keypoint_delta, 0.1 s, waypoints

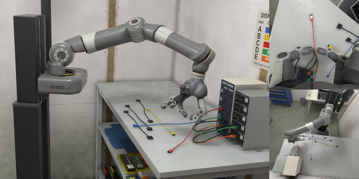R 256 487 1387, -14 99 -5, -67 -6 74, 17, tips 0 -21 158, 30 125 157, 0 19 160, -30 124 157. Base. Camera 613, 1 26 97, 100 -5 0

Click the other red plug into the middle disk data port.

R490545492457479444443476442t500500500i500500500m500500500r500500500 B500500500
